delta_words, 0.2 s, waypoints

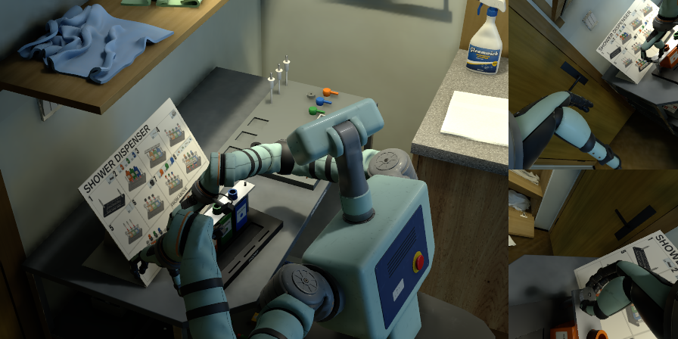R -186 1207 1298, 1 100 0, -99 1 -16, 18, tips 12 24 104, 20 55 105, 5 55 104. L -198 1014 968, 0 100 0, 84 0 -55, 81, tips 13 10 103, 18 -89 104, 3 -90 105. Base. Camera 1329, -1 61 79, 100 2 0

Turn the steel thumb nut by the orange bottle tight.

R left 1 near 1 cw 26 tipleft 1 close 15t502509498i499496499m500497499 L left 1 B500500500
